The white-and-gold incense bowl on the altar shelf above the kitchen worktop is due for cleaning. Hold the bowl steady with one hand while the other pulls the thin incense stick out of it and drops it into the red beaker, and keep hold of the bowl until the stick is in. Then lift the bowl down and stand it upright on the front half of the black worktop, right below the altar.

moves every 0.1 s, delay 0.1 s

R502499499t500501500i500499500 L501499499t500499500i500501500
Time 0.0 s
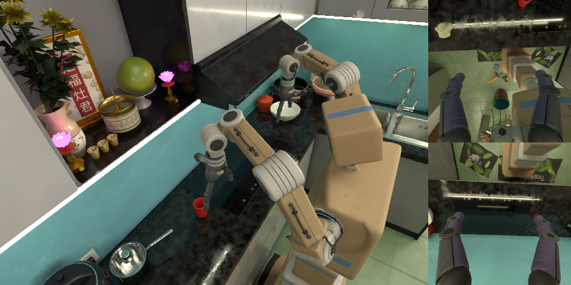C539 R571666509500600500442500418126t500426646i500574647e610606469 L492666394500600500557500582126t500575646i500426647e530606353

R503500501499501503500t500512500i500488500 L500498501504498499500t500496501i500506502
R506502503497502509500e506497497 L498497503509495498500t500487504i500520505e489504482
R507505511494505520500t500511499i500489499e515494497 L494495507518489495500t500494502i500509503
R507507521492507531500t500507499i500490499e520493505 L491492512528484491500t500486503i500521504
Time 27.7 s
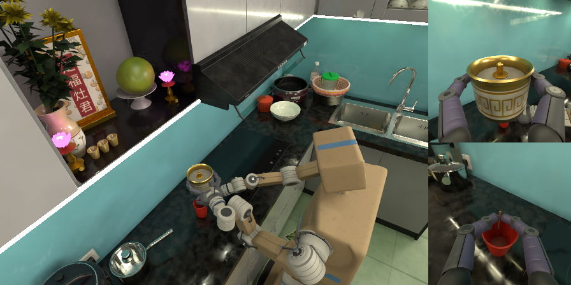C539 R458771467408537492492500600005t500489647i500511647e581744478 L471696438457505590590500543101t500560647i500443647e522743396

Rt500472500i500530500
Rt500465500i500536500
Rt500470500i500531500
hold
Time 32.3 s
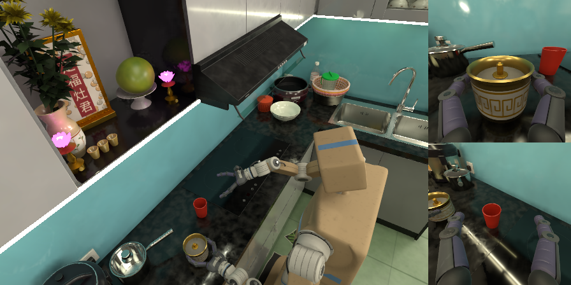C539 R489754477408537492492500600126t500426646i500574647e603757495 L459780405423505563563500577101t500560647i500443647e546768315

L501503500
L501503500
L501503500
L502503501
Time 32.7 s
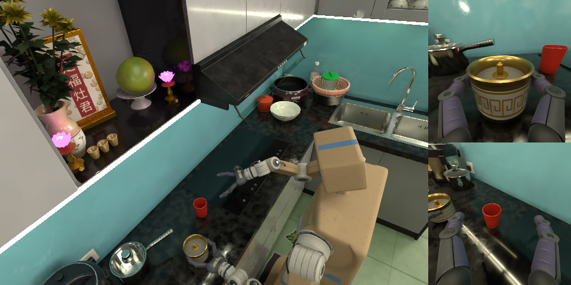C539 R489754477408537492492500600126t500426646i500574647e603757495 L459782405423505563564500577101t500560647i500443647e547768316

L501504501
L501497500
hold
L501497501
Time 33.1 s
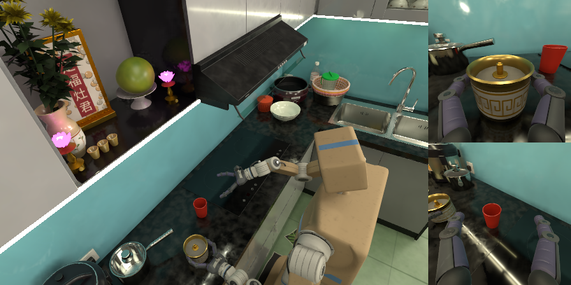C539 R489754477408537492492500600126t500426646i500574647e603757495 L459783404423505563564500577101t500560647i500443647e547768316

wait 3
L502498500t500479501i500531499
Lt500497501i500505501
Lt500502500i500498500
L502498500t500504500i500497500
Lt500508499i500493500
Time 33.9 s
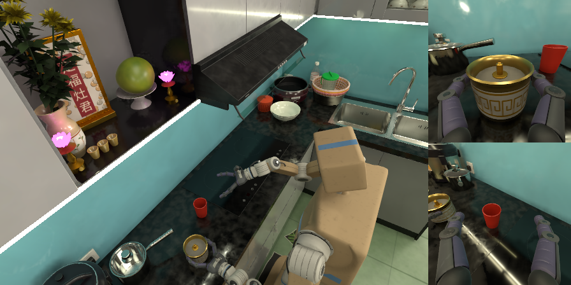C539 R489754477408537492492500600126t500426646i500574647e603757495 L459783405423505563563500577104t500561647i500441647e547768316

L502499499t500513499i500484499
L506498496t500509500
L512496492t500506500i500492500
L522493483t500501500i500500501
